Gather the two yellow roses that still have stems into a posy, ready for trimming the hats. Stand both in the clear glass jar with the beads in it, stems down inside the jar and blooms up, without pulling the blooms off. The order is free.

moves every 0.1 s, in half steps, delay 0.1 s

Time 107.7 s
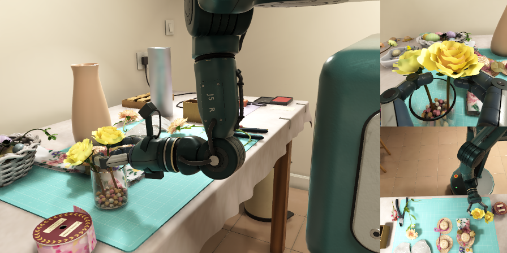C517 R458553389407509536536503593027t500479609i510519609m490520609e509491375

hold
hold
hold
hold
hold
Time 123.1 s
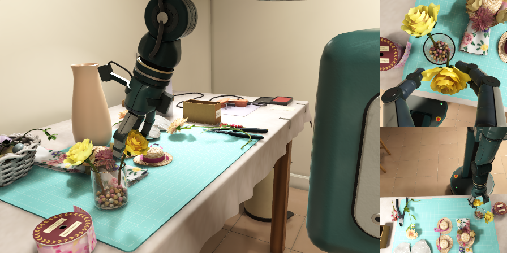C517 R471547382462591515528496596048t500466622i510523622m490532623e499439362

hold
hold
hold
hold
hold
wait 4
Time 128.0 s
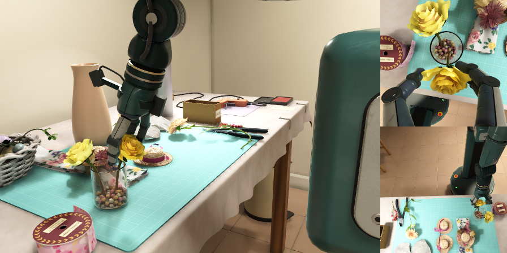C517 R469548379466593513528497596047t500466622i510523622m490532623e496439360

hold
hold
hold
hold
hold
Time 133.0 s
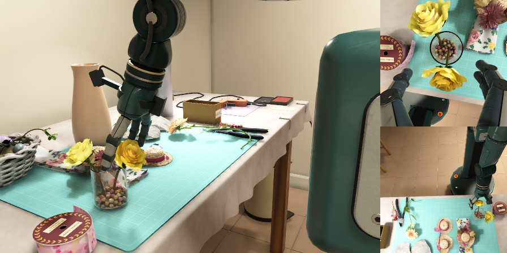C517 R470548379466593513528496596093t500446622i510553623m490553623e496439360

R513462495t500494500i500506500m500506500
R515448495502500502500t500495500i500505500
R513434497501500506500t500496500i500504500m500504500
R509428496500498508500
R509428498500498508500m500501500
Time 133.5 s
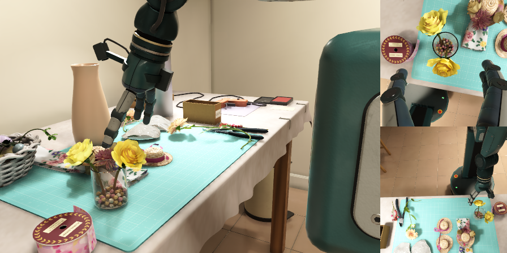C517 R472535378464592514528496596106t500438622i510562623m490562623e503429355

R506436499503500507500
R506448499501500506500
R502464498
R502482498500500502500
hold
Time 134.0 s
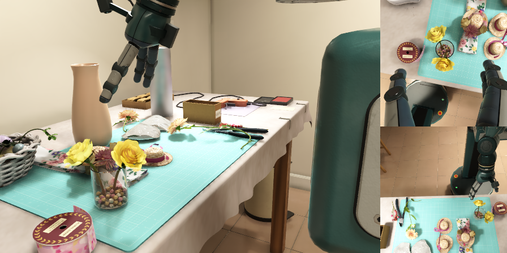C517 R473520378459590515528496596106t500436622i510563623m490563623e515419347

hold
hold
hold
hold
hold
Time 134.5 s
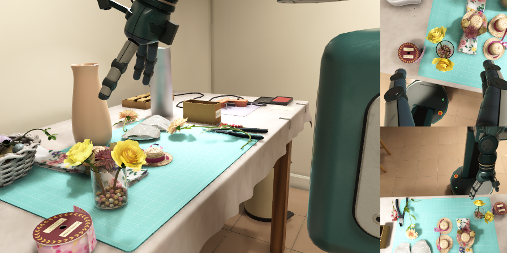C517 R473519378458590515528496596106t500436622i510563623m490563623e515419346

R502500500
hold
hold
hold
hold
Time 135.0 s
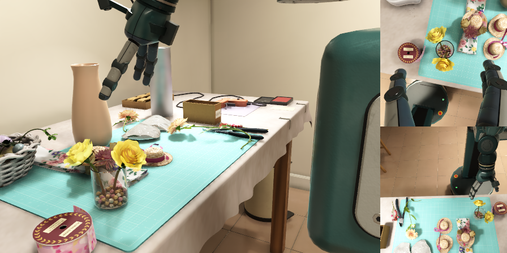C517 R473519378458590515528496596106t500436622i510563623m490563623e515419346

hold
hold
hold
hold
hold
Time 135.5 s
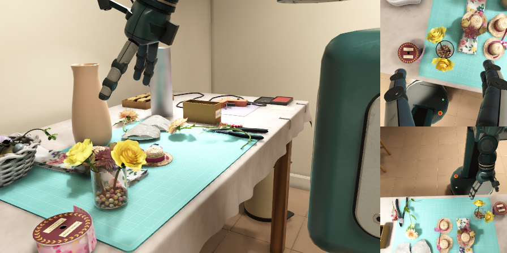C517 R473519378458590515528496596106t500436622i510563623m490563623e515419346

hold
hold
hold
hold
hold
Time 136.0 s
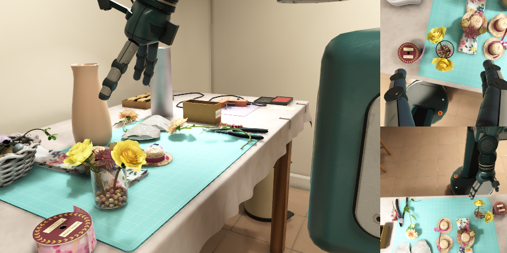C517 R473519378458590515528496596106t500436622i510563623m490563623e515419346

hold
hold
hold
hold
hold
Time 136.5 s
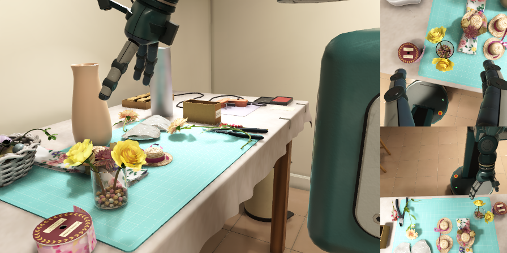C517 R473519378458590515528496596106t500436622i510563623m490563623e515419346

hold
hold
hold
hold
hold
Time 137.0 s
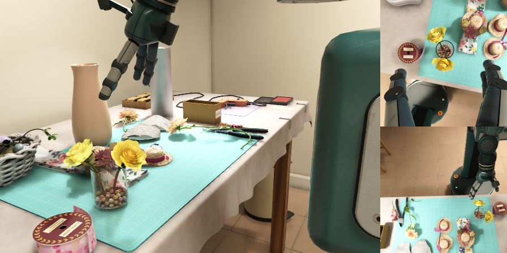C517 R473519378458590515528496596106t500436622i510563623m490563623e515419346

hold
hold
hold
hold
hold
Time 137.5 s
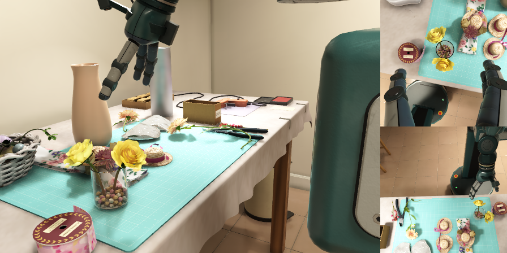C517 R473519378458590515528496596106t500436622i510563623m490563623e515419346

hold
hold
hold
hold
hold
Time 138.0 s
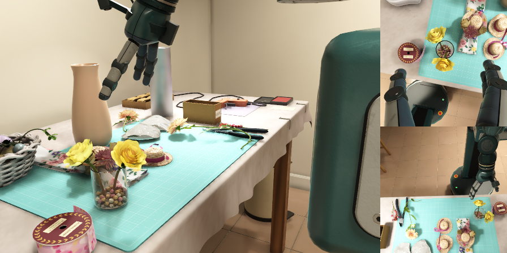C517 R473519378458590515528496596106t500436622i510563623m490563623e515419346

hold
hold
hold
hold
hold
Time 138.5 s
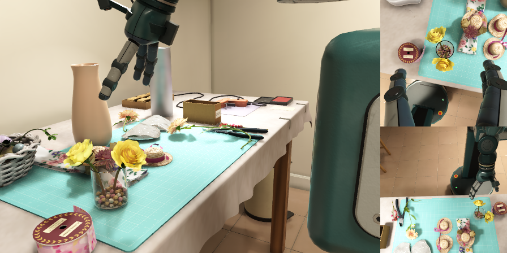C517 R473519378458590515528496596106t500436622i510563623m490563623e515419346

hold
hold
hold
hold
hold
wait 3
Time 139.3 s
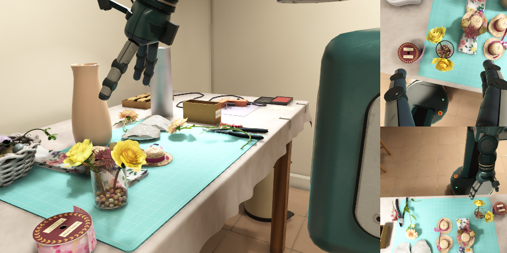C517 R473519378458590515528496596106t500436622i510563623m490563623e515419346

hold
hold
hold
hold
hold
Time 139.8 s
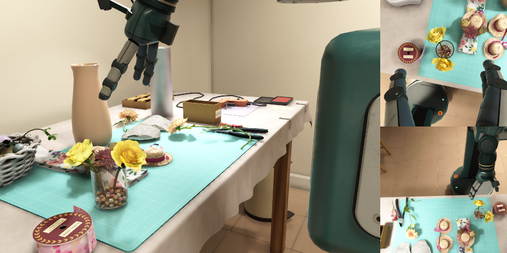C517 R473519378458590515528496596106t500436622i510563623m490563623e515419346

hold
hold
hold
hold
hold
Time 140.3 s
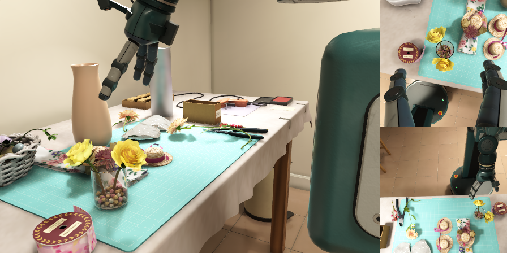C517 R473519378458590515528496596106t500436622i510563623m490563623e515419346

done
